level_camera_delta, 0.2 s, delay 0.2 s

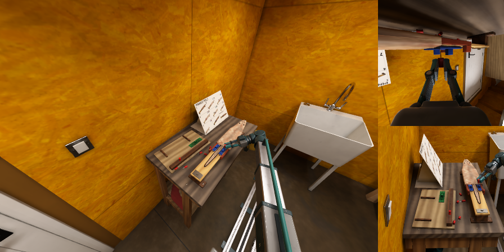R 277 679 633, -92 39 0, -1 0 -100, 11. Base. Camera 788, 0 62 79, 100 0 0

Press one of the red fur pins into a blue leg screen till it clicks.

R500512500500500500489
